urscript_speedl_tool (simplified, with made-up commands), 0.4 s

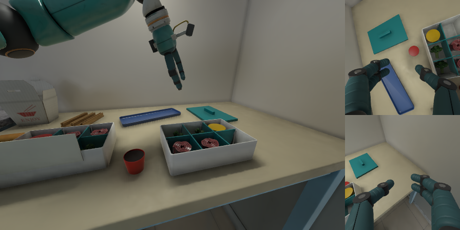R 347 22 191, 29 56 77, 93 1 -36, 36, tips 0 -27 145, 12 26 147, -12 26 146. L 21 29 402, 36 91 22, -8 27 -96, 54, tips 0 36 146, 12 -35 147, -12 -36 146. Base. Head 32 20. Camera 195, 0 35 94, 100 0 0

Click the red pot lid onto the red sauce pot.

right: speedl(in_tool([0.000, 0.000, 0.000, 0.00, 0.00, 0.00]), a=5)
right: rq_move(182)
right: set_thumb([0.000, 0.000, 0.000])
right: set_index([0.000, 0.000, 0.000])
right: set_middle([0.000, 0.000, 0.000])
left: speedl(in_tool([0.044, 0.025, 0.064, -0.31, -0.18, 0.61]), a=5)
left: rq_move(144)
left: set_thumb([0.000, 0.000, 0.000])
left: set_index([0.000, 0.000, 0.000])
left: set_middle([0.000, 0.000, 0.000])
set_base([0.000, 0.000, 0.000])
set_head([0.00, 0.00])
